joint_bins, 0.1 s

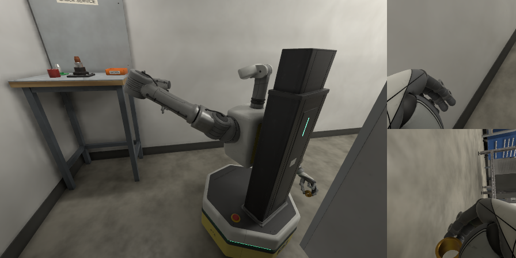R joints 9 74 -119 82 -79 35 -54, -177 -502 107, -43 56 -71, -79 -62 0, 33, tips 15 27 134, 25 75 135, 6 77 135, -11 47 60. L joints 114 74 -106 107 117 -41 -2, 656 227 643, -1 0 -100, -66 75 1, 67, tips 12 -9 134, 25 -92 135, 7 -93 136, -11 -92 132. Torso joints 213. Base. Camera -391 676 1022, 75 -50 -43, -55 -83 1

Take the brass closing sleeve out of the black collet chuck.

129 127 127 127 129 127 127 46 128 128 128 128 128 128 128 128 128 128 128 128 127 128 128 128 127 128 128 165 128 128 128 128 128 128 128 128 128 128 128 128 130 128 128 128
